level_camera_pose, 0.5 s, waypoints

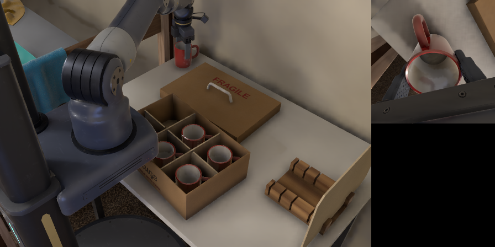R -10 851 1355, 0 100 0, 41 0 -91, 70. Base. Camera 914, 0 68 74, 100 0 0
R498713589500600500541500409070 B500500500

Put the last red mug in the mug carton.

R497683583499600500539501408060
